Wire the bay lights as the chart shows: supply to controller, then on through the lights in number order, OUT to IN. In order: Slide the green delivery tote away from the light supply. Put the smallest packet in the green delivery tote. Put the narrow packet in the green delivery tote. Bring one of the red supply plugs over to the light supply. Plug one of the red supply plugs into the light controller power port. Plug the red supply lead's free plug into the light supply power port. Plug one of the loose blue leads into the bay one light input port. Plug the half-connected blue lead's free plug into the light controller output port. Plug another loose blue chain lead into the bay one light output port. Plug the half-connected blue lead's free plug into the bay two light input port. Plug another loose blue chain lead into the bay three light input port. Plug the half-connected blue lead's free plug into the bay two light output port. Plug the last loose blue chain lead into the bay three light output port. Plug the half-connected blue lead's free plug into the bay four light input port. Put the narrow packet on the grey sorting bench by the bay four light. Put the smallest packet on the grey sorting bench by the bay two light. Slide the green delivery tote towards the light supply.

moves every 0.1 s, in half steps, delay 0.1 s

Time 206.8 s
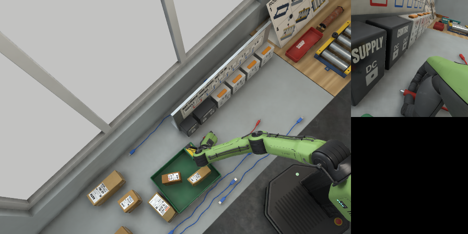C569 R475905362477593530567493574001t519535606i519556608m507545563r490543555e540847338

Rt500502499i500498499
Rt500499500i500501500
Rt500498500i500502500
Rt500496502i499503500
Rt500495502i499504500
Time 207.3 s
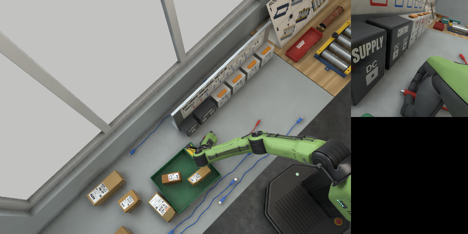C569 R475905362477593530567493574003t519533606i518558608m507545563r490543555e540847338

Rt499490501i499512500m500499505r500498504
Rt498488501i499509500m500499506r500497506
Rt497488501m500500506r500498508
Rt497492501m500500506
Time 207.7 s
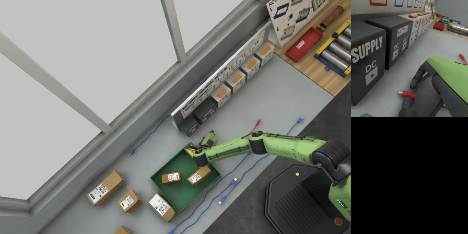C569 R475905362477593530567493574017t519525606i517568608m507544568r490541560e540847338

Rt497494501m500499505r500500504
Rt497496501
R502500501
R503486499503500499500t497498500r500500501
